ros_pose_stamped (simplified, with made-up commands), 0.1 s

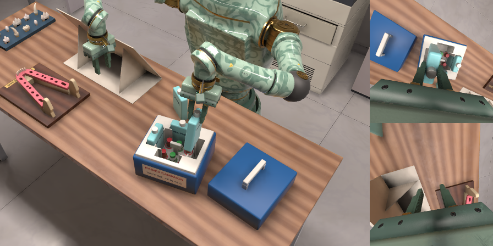R 539 -249 215, 4 1 -100, 100 -3 4, 42. L 575 206 285, 19 -1 -98, 28 -96 6, 28. Base. Camera 1259 690 1215, -52 -40 -75, -61 79 0
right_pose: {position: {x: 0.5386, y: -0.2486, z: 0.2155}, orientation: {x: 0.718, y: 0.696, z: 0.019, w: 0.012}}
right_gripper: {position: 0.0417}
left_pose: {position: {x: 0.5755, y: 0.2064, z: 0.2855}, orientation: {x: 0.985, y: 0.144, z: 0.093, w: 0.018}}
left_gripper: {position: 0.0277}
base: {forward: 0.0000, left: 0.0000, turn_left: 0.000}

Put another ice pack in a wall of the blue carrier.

right_pose: {position: {x: 0.5382, y: -0.2441, z: 0.2169}, orientation: {x: 0.718, y: 0.696, z: 0.017, w: 0.015}}
left_pose: {position: {x: 0.5750, y: 0.2113, z: 0.2856}, orientation: {x: 0.985, y: 0.144, z: 0.094, w: 0.022}}
left_gripper: {position: 0.0178}
base: {forward: -0.0003, left: 0.0014, turn_left: 0.001}
